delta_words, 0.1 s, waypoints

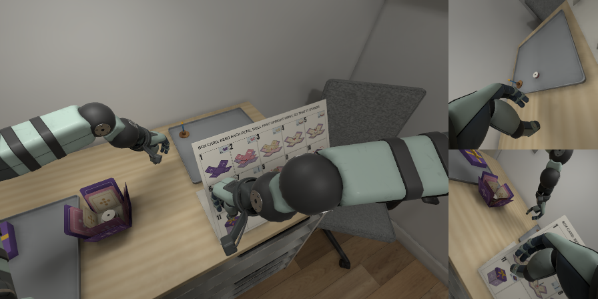R 3 439 233, 0 100 1, -61 -1 79, 14, tips 12 26 105, 20 53 105, 5 53 105, -8 34 55. L -207 505 461, -10 99 3, -35 -1 -94, 37, tips 12 -14 105, 20 -65 105, 5 -65 105, -8 -34 55. Base. Camera 612, 0 72 70, 100 0 0

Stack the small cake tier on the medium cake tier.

R away 1 tipaway 0 open 1t500499500i499499499m500500500r500500500 L right 39 down 8 away 48 tipaway 1 cw 3 close 1t500500500i500500500m500500500r500500499 B500500500
